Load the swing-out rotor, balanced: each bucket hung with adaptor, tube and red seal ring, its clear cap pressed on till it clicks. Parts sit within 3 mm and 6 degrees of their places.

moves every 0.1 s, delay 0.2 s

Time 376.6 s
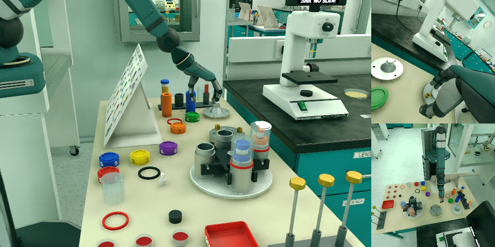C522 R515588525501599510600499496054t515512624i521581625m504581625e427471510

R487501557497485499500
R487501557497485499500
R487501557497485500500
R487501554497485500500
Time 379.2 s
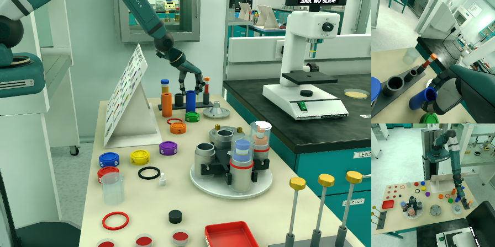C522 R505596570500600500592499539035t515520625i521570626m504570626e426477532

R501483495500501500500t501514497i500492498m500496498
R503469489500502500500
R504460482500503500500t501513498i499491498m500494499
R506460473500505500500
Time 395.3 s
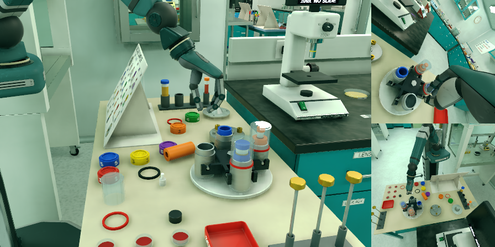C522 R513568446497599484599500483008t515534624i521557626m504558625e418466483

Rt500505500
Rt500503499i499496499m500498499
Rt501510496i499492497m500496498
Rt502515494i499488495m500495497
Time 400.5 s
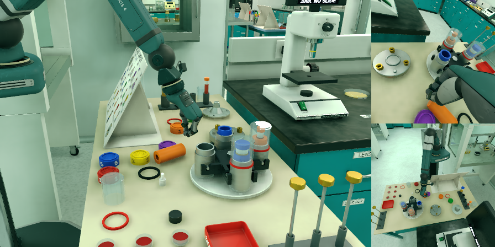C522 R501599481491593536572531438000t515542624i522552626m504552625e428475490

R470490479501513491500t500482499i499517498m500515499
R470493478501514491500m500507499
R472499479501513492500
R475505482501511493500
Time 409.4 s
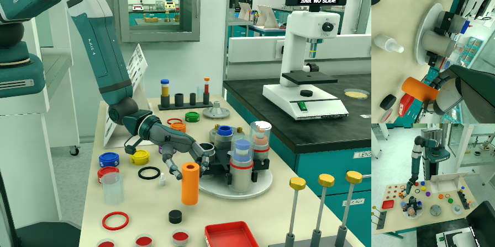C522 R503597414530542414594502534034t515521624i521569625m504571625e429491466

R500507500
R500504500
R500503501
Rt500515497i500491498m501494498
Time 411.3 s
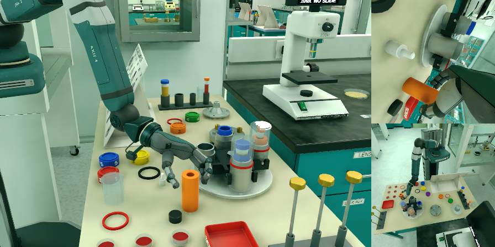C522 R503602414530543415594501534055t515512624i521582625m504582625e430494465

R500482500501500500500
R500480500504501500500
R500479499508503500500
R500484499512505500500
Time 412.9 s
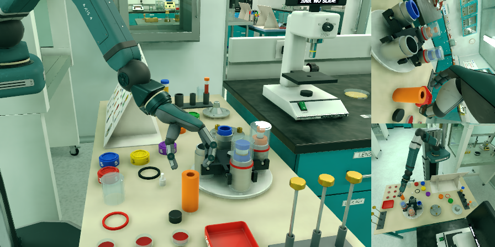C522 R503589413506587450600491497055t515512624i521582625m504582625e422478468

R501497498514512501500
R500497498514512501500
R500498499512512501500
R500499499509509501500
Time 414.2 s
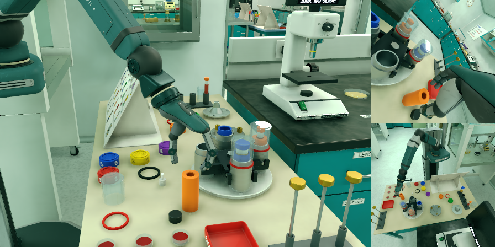C522 R503589413494598483594500465055t515512624i521582625m504582625e422480466

R502513499t500505500i500495500m500495500
R501511500
R500509500t500505500i500495500m500495500
R500506500t500504500i500495500m500495500
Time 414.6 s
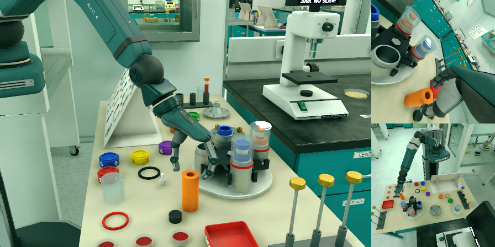C522 R504594413494598484594500465051t515514624i521579625m504580625e423483465

R500504500t500504500i500496500m500495500
Rt500504500i500495500m500495500
Rt500504500i500496500m500495500
Rt500504500i500496500m500495500
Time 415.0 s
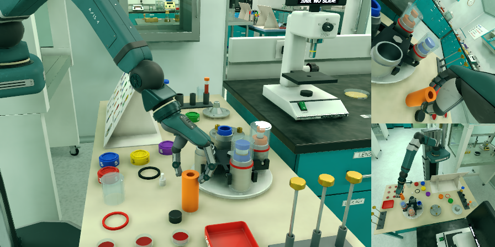C522 R504596413494598483594500465040t515519624i521574625m504574625e424485464

Rt500499500i500496500m500495500
R500499501t500502500i500499500m500499500
R500493502t500508498i500497499m500499499
R501484505t501514498i500495499m500498499
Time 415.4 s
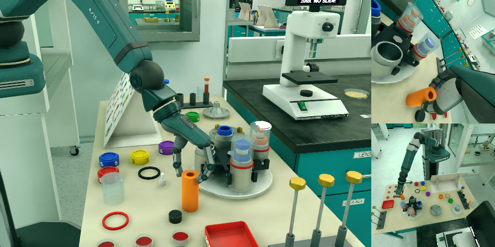C522 R504596413494598483594500465035t515519625i521570625m504569626e424485464

R503470510500499500500t501514497i500493498m501496498
R505460516500497500500t501513497i500492498m501494498
R507457523500496500500i499491498
R508460528500495500500
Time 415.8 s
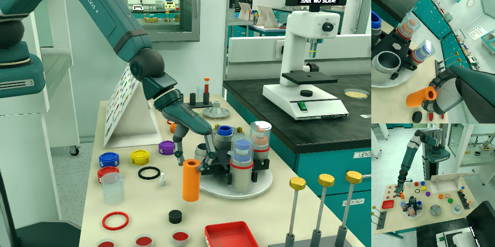C522 R505588415494598484594500466033t516522624i521570625m504570625e423481467

R510465534500494500500
R511472539500493500500
R513480543500492500500
R513488543500492501500
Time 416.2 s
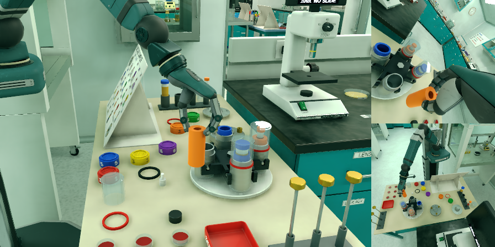C522 R508572428496598483596499473033t516522624i521570625m504570625e418470475

R511496535501494501500
R507500524501496500500
R504501513
hold
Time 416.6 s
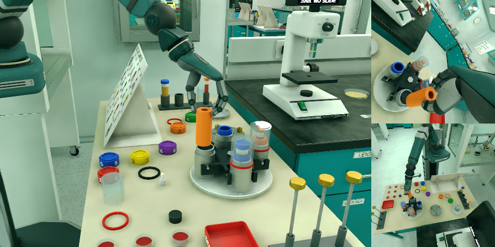C522 R513568443497598482599500483033t516522624i521570625m504570625e418467482

hold
hold
hold
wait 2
R500502501
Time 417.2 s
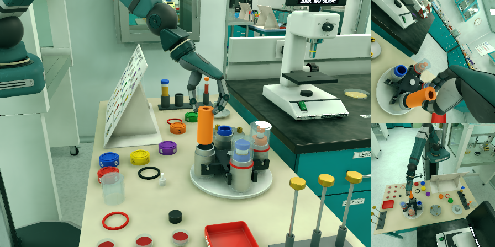C522 R513568445497598483599500484033t516522624i521570625m504570625e418467483

R501505502500499500500
R501508502
R501508501
R500509501
R499508500
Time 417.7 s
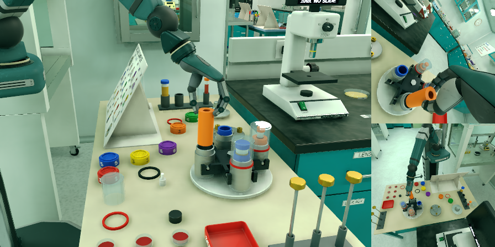C522 R514570445497598482599500485033t516522624i521570625m504570625e419467483

R499505500
hold
hold
R500505499501501500500
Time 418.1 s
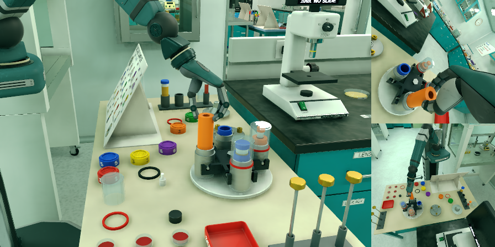C522 R514573446497598482599500485033t516522624i521570625m504570625e420469482

R500512499501502499500
R499520498502503499500
R499525498502503499500
R499526499
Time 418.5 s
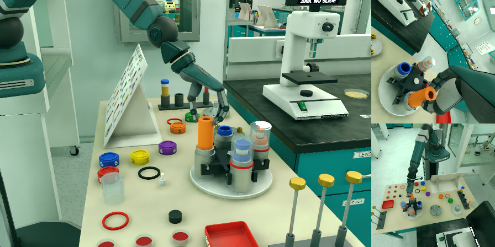C522 R514576445498599484598499483033t516522624i521570625m504570625e421470482

R500526500
R500521500
R500516500
R499509500
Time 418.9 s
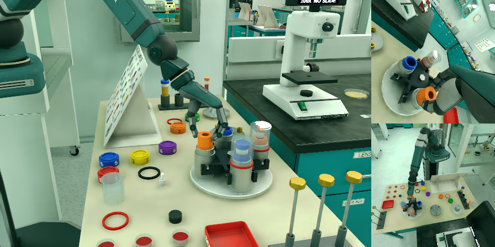C522 R514587445498599485598499480033t516522624i521570625m504570625e425475480

R500504500
R500502500
hold
hold
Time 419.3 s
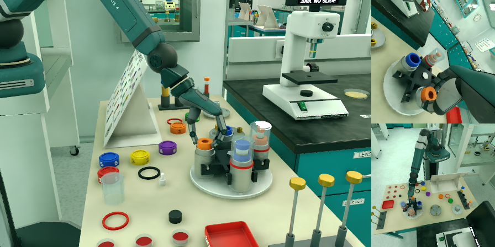C522 R514591445498599485598499480033t516522624i521570625m504570625e427477479

hold
Rt500507499i500496499m500497499
R499501500t499500500i500499500m500499500
R499500500t500498500i500502500m500502500
R500499501t500496500i500504500m500505500
R500493502t500492500i500509500m500510500
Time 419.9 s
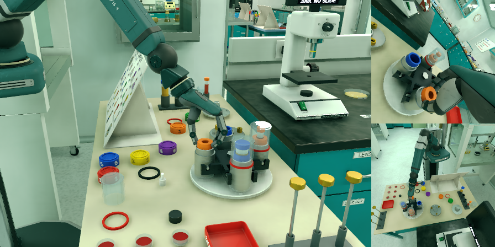C522 R513591445498599485598499480034t515521624i521570625m504570625e427478479

R500487506t500494500i500509500
R501483518501498500500i500506500m500505500
R502485532501496500500t500507500i500496500m500495500
R503490544501494500500t500507500i500495500m500495500
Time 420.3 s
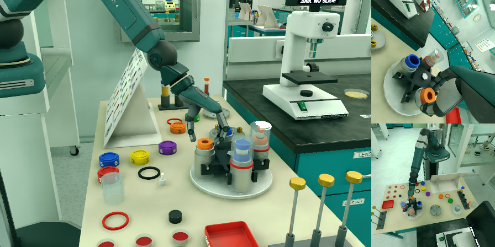C522 R513589446498599485598499481049t515515624i521578625m504579625e426476480

R503496551501493500500i500495500m500495500
R503498554502493500500t500499500i500499500m500499500
R503499556502492500500t500503500i500498500m500499500
R504498556502492500500t500502500i500497500m500497500
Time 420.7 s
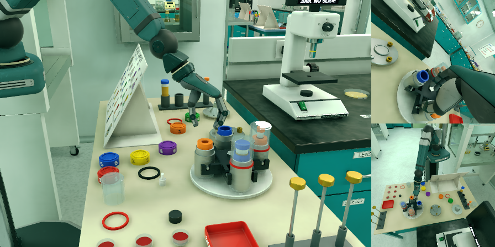C522 R514584462500599486599499488040t515520624i521575625m504575625e424471487

R503499556502492500500t500504500m500498500
R504499556502492500500t500501500m500498500
R504499557502492500500t500504500i500498500m500499500
R503498556502492500500t500499500i500500501
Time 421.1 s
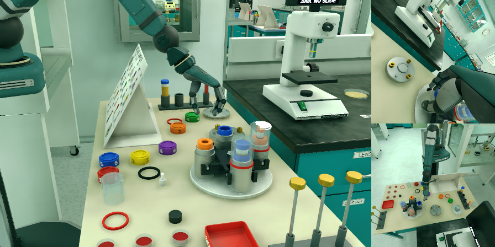C522 R516584484501599489600499499035t515522624i521572625m504573625e424469496

R503498556502492500500i500500501
R503498556502492500500i500501500
R503499556502492501500
R503499557502492501500
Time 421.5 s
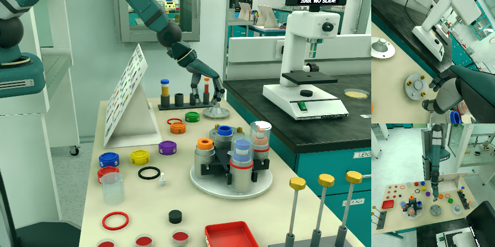C522 R517583510502600491599499512034t515522624i521572626m504572625e425469507

R503499557502493500500
R503498556502493500500
R503498556502493500500
R503498556502493500500
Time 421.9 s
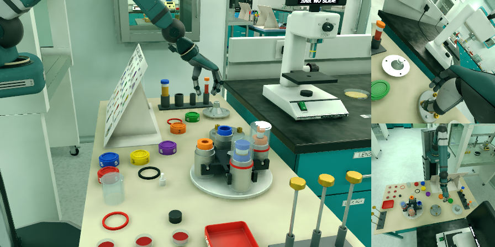C522 R519583530502600494598499522035t515522624i521572625m504572625e426471514

R502499557502493501500
R503498556502493501500
R503499556502493501500
R503498556502493500500
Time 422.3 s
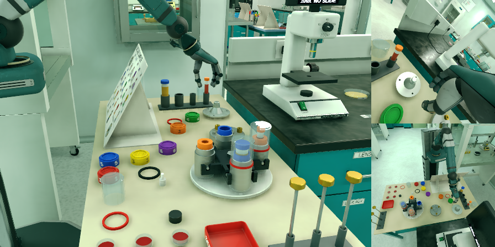C522 R520582552502600496595499532035t515522624i521572625m504572625e427474523

R502499556502494500500
R502498555502494501500
R502498552501495501500
R502499541501496500500
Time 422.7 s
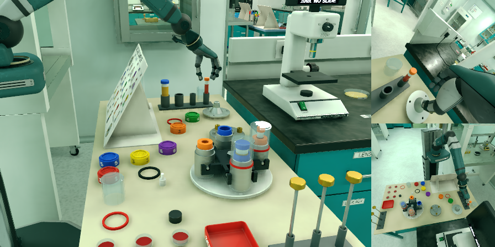C522 R521581575501600498591500541035t515522624i521572625m504572625e428480532

R501499528501497500500
R500499514
hold
hold
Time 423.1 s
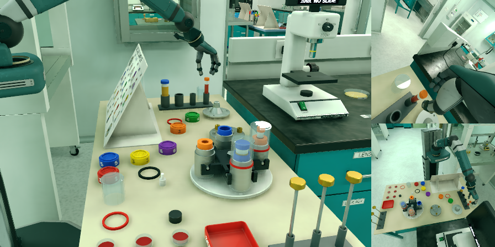C522 R522581592500600499589501546035t515522624i521572625m504572625e429486540

hold
R500505500
R501509500
R501512500
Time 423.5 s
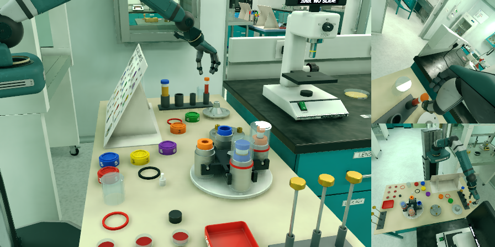C522 R522581593500600500588500547035t515522624i521572625m504572625e429487540

R501511500t500505500i500495500m500495500
R500510500
R500509500i500495500m500495500
R500506500t500504500i500495500m500495500
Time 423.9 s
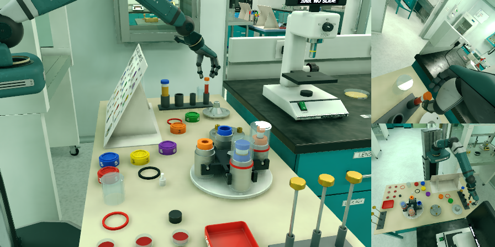C522 R523585593500600500589500547031t515524624i521570625m504569625e431489541

R500503500t500504500i500495500m500495500
Ri500495500m500495500
Rt500504500i500495500m500495500
Rt500501500i500494500m500495500
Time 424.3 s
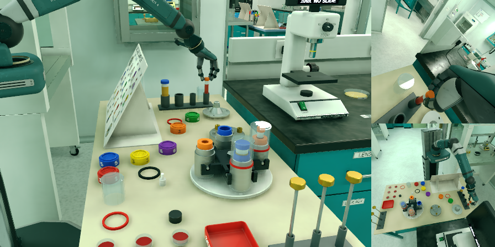C522 R523588593500600500589500547018t516529624i521563626m504562625e431491541

Ri500499500m500499500
R500499499t500506499i500497499m500499499
R500492500t501512497i500496498m500499499
R500481500t501513496i500493497m500497498
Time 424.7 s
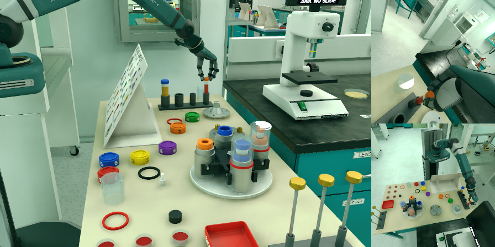C522 R523588593500600500589500547017t515528625i521560626m504560626e431491541

R500466499t500509497i500494498
R499457495500501500500t500508498m500495498
R499459484500502500500i499494498
R498469471500504500500
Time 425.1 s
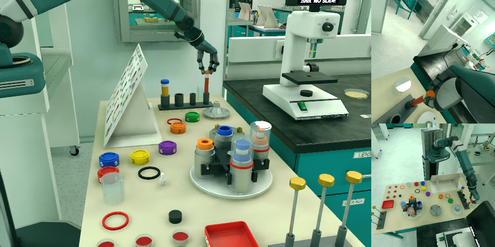C522 R523578593500600500589500546014t516531624i522560625m504561625e429487540

R498482458500506500500
R497490449500507500500
R497494444500508500500i500495499
R497495443500509500500
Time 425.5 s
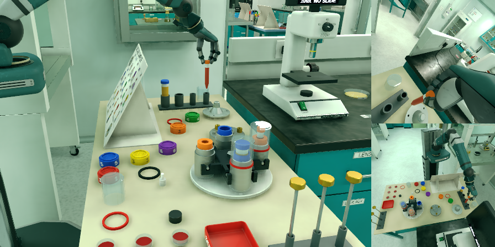C522 R522567580501600500591499540014t515530624i521560625m504560625e425476534

R497495443500509501500t500510497i500494498
R497494442499509501500t501511497i499493498
R497494442499509500500t501512497
R497494442499509500500m501495499
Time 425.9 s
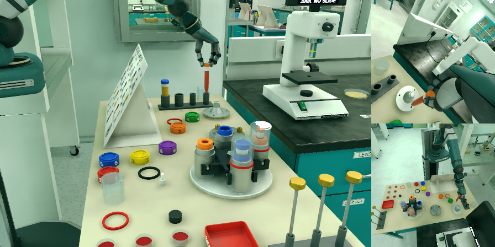C522 R520564557501600500596499528014t515531624i522559625m504560625e421468524

R497495442499509500500
R497495442499510500500t500511497
R497494442500510500500t500512496
R497494442500510500500t500510497
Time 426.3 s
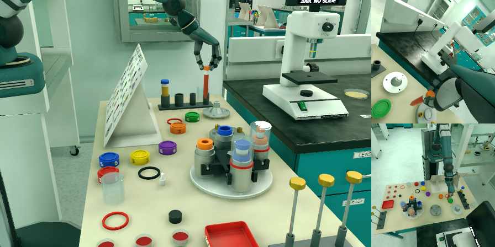C522 R519562534501600500599499516014t516531624i521560626m504560626e417463515

R497494442499510500500t500511497
R497495442499510500500t501512496m500494497
R497495441499510500500
R496495441500510501500t500511497m500495497
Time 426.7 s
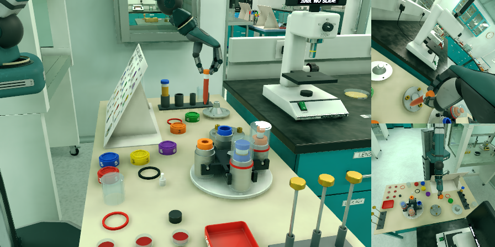C522 R517560510501600500600499501014t516531624i521560626m504560626e414460507

R496494441500510501500t500512497
R496494442500510500500
R496495442499510500500
R496495442499510500500
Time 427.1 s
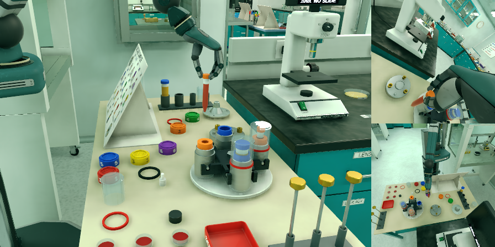C522 R516557484500600499599500485014t516531624i521559626m504560625e412459497

R497494441499510500500
R496495442500510500500
R496499445499509500500
R496503450499508499500
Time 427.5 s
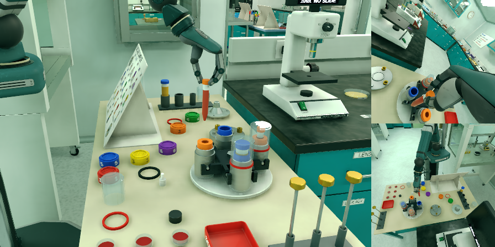C522 R514555464500600499596499472014t516531624i521560626m504560625e412459492

R497508464499506500500
R498509478500503500500
R499507490t500510498m501495499
R499503496t500508498i500495498m501496499
